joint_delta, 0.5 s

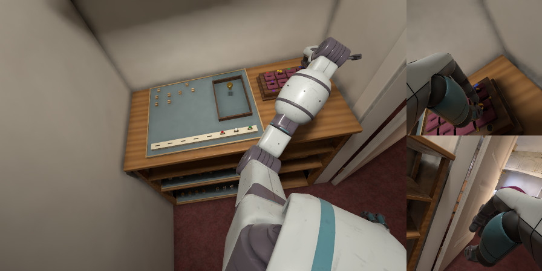R joints 1 28 -43 109 -72 -47 104, 428 -70 624, 56 13 -82, 83 -17 53, 30, tips 21 33 154, 30 83 155, 6 83 154. L joints 55 16 -13 86 -8 -82 41, 875 333 889, 11 8 -99, -82 -56 -14, 0, tips 21 -43 153, 24 -70 155, 9 -55 79. Torso joints 493. Base. Camera 61 249 1604, 38 40 -83, 51 -84 -18

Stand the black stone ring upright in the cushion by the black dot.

Rt500500500i500500500m500500500 L489500501503498514506500t501493498i501507498m500500500 B500500500
